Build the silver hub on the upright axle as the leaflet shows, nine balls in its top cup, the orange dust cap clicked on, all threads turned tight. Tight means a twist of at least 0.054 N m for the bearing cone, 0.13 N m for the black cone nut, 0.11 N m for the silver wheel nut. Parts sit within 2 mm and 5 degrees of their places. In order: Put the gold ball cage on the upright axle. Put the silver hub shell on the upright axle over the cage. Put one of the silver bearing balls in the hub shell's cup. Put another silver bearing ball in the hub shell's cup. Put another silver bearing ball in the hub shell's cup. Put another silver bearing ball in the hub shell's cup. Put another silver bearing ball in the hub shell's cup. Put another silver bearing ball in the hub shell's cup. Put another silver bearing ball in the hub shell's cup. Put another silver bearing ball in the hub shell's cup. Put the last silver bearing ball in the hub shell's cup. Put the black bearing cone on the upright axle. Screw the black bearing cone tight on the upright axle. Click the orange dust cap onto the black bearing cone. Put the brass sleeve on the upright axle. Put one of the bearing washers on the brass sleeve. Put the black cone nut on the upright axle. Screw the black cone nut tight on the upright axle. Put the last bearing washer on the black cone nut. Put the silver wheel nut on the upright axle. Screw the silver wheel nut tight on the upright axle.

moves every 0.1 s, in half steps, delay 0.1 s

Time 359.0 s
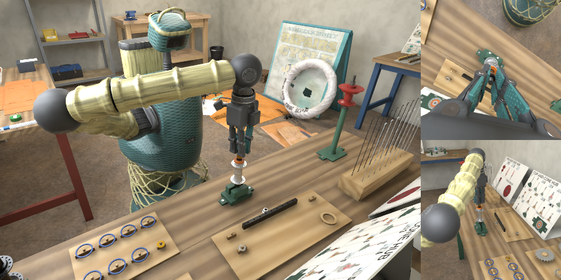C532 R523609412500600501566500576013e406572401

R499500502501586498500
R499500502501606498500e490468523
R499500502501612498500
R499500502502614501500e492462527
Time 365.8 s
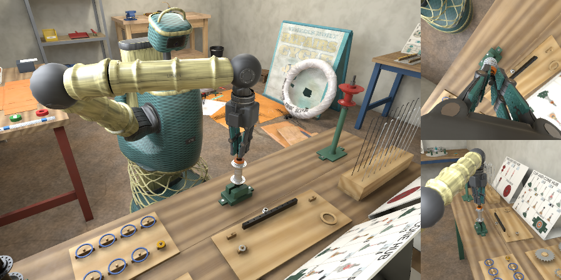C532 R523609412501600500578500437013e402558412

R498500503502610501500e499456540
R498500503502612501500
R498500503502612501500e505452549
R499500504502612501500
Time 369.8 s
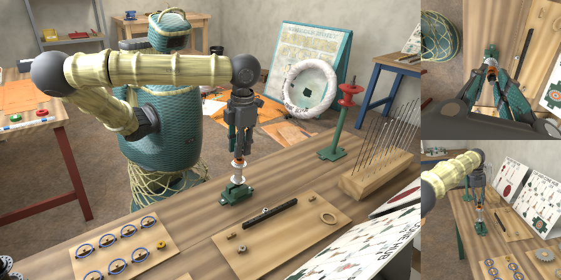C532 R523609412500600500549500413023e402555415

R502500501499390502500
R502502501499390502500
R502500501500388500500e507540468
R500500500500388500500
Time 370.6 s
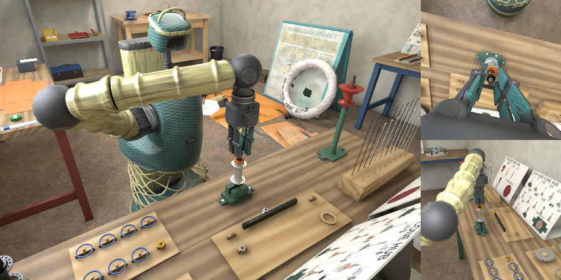C532 R523610412500600500582500558023e405572402

R502500501500486500500
R500500500500542500500e496492505
R500500500501586498500
R499500502501608498500e491470521
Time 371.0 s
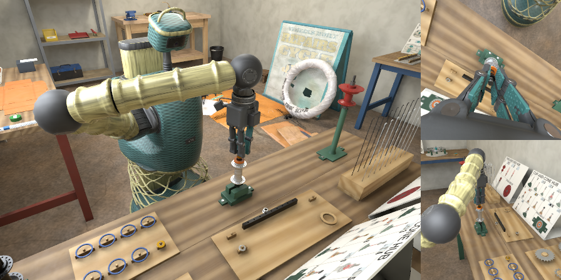C532 R523610412500600500573500569013e406573401

R499500502501612498500
R499500502502610501500
R499500502502612501500e493462528
R499500502500612500500
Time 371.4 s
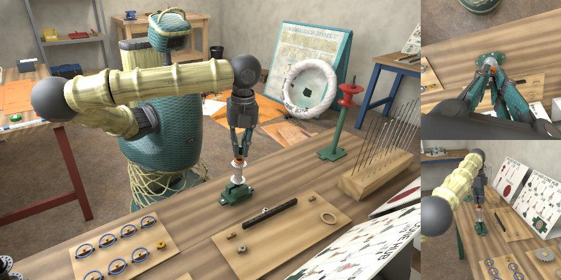C532 R523610412500600501600500495013e403565406

R499500502500614500500e494460531
R499500502501612498500
R498500503503612500500
R498500503502612501500e499456540
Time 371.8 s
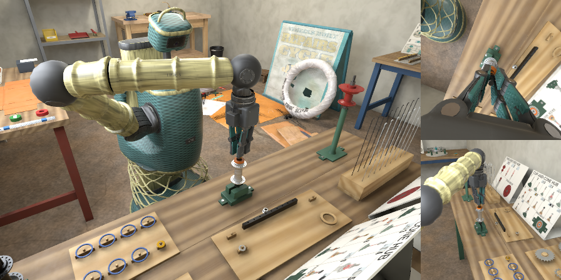C532 R523610412501600500564499423013e402557413

R498500503502612501500
R498500503502610501500
R498500503502612501500e506450551
R498500503502614501500
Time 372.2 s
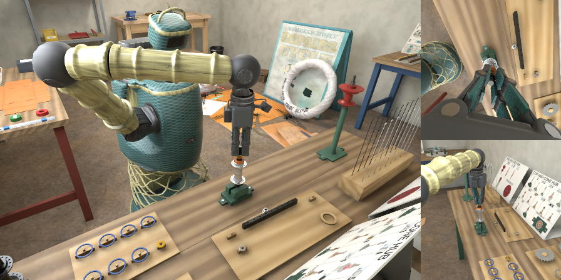C532 R523610412501600500487500401013e402547422

R499500504502612501500e512450560
R499500504502612501500
R499500504502612501500e520448569
R499500504502612501500
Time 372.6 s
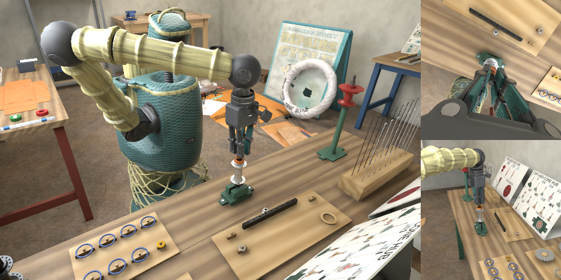C532 R523610412501600500418500443013e405536435

R499500504502610501500e531450577
R499502504500612500500
R499502504500612500500e540454585
R501502506502612501500
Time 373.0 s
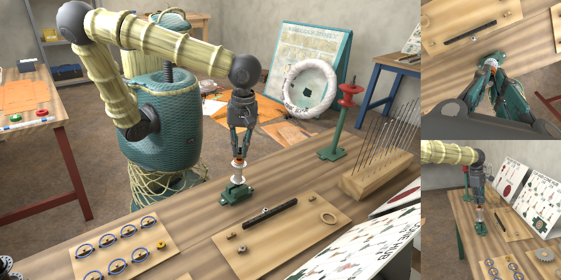C532 R523610412500600500402501522013e411526451

R501502506502612501500e554464590
R501502506502612501500
R501502506502604501510e559474587
R502502504500566500500
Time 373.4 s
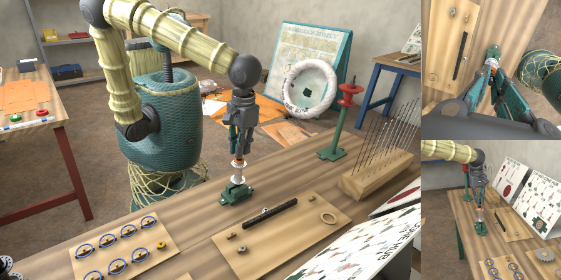C532 R523610412500600500442500582013e422518469

hold
R498500499500504500500
hold
hold
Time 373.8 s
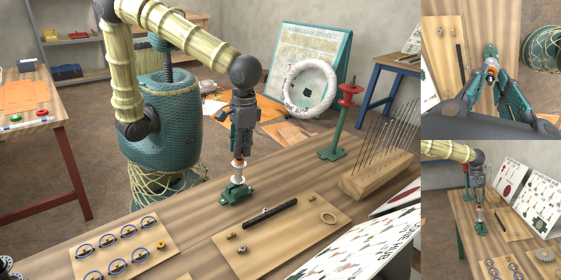C532 R523610412500600500479500598023e427516476

hold
hold
R500500500499454502500
R500500500499408502500e448522424
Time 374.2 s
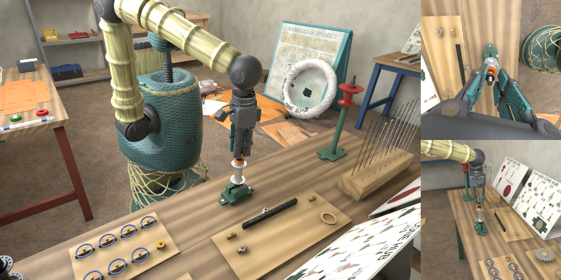C532 R523610413500600500475500597023e427516476

R497500498500390500500
R498500499500388500500e443536407
R500498503499390502500
R500500500499390502500e458544411
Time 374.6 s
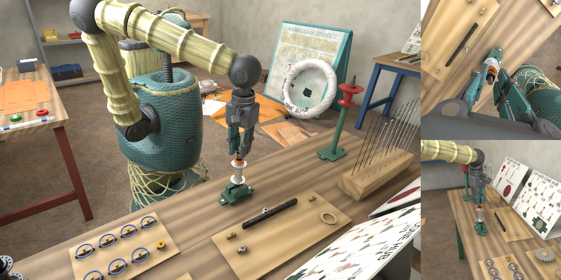C532 R523610412500600499418500557023e415522459

R498500499500388500500
R498500499500388500500e466552417
R500500500499388502500
R502500501499388502500e478552427
